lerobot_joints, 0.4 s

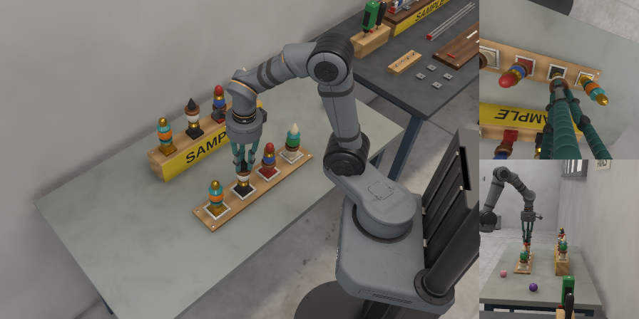R joints 42 -36 10 123 -14 55 136, 456 -135 995, 0 0 -100, -39 92 0, 25. Torso joints 769. Base. Camera 276 707 2027, 14 -63 -76, -98 -22 0
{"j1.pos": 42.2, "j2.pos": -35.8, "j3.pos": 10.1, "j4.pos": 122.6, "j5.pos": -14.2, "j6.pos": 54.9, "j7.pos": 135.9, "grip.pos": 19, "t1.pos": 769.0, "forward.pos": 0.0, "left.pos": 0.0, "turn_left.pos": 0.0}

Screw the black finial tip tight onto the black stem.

{"j1.pos": 44.2, "j2.pos": -38.8, "j3.pos": 10.8, "j4.pos": 121.6, "j5.pos": -14.4, "j6.pos": 55.4, "j7.pos": 114.8, "grip.pos": 32, "t1.pos": 769.0, "forward.pos": 0.0, "left.pos": 0.0, "turn_left.pos": 0.0}
